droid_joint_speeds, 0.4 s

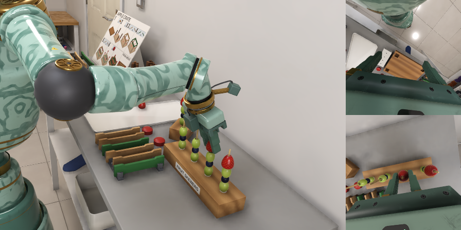R joints 115 113 -115 113 93 -78 -135, 331 -589 134, 35 -14 -92, -34 -94 1, 27. L joints 124 41 -92 143 147 -100 131, 255 138 282, 0 0 -100, 0 100 0, 110. Torso joints 364. Base. Camera -282 -969 548, 69 58 -43, 67 -74 8

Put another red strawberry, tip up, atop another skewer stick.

[-0.01, 0.00, -0.01, 0.00, -0.01, 0.02, 0.00, 0.64, 0.00, 0.00, 0.00, 0.00, 0.00, 0.00, 0.00, 0.00, 0.000, 0.000, 0.000, 0.000]
